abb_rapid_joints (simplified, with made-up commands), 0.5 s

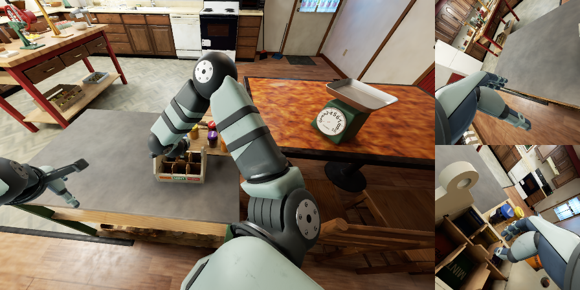R joints 129 19 29 115 64 14 43, 499 -294 110, 5 -8 -100, 64 -77 9, 25, tips 13 21 105, 20 58 106, 5 58 106, -8 34 55. L joints 153 7 47 109 45 -13 7, 498 50 281, 0 0 -100, -100 0 0, 81, tips 13 10 103, 18 -89 104, 3 -89 105, -11 -90 102. Torso joints 669. Base. Head -50 48. Camera 105 -60 641, 43 -51 -74, -77 -64 0
T_ROB_R: MoveAbsJ [129.3,19.2,28.7,114.9,64.4,13.6,42.6], v10, fine, tool0;
T_ROB_R: g_MoveTo 24.7;
T_ROB_R: Set_thumb [12.6,20.7,104.7];
T_ROB_R: Set_index [19.8,57.9,105.6];
T_ROB_R: Set_middle [5.2,58.2,105.5];
T_ROB_R: Set_ring [-8.4,33.9,55.4];
T_ROB_L: MoveAbsJ [152.9,7.1,47.1,109.3,45.5,-12.6,7.2], v10, fine, tool0;
T_ROB_L: g_MoveTo 80.6;
T_ROB_L: Set_thumb [12.6,10.3,103.3];
T_ROB_L: Set_index [17.8,-89.0,104.3];
T_ROB_L: Set_middle [3.4,-89.5,105.3];
T_ROB_L: Set_ring [-10.6,-90.1,102.1];
Set_torso [669.5];
Set_base [0.0,0.0,0.0];
Set_head [-50.0,48.0];

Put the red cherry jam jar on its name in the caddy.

T_ROB_R: MoveAbsJ [136.2,34.9,17.7,105.1,53.8,12.7,8.5], v300, fine, tool0;
T_ROB_R: g_MoveTo 60.1;
T_ROB_R: Set_thumb [12.5,3.1,104.7];
T_ROB_R: Set_index [19.8,75.2,105.7];
T_ROB_R: Set_middle [5.2,75.3,105.6];
T_ROB_R: Set_ring [-8.4,34.1,55.3];
Set_base [0.1,0.1,0.0];
